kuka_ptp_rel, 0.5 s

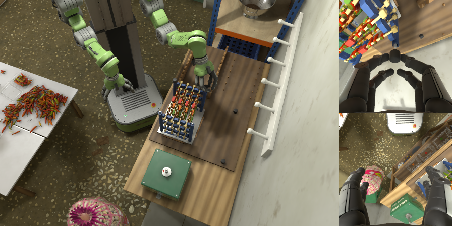R joints -11 -30 91 57 105 165 26, 441 -127 255, 0 0 -100, 0 100 0, 126, tips 18 -74 147, 18 74 147, -18 74 147, -18 -74 147. L joints 10 3 45 83 134 126 46, 608 296 292, 49 10 -87, -20 98 1, 19, tips 18 16 147, 18 -19 147, -18 -10 144, -18 11 144. Torso joints 804. Base. Camera 1180 -143 1373, -42 17 -89, 38 92 -1

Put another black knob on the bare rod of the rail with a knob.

L: PTP_REL {A1 0.23, A2 -0.30, A3 -2.98, A4 0.61, A5 2.70, A6 -4.26, A7 2.43}
L: GRIP(3.3)
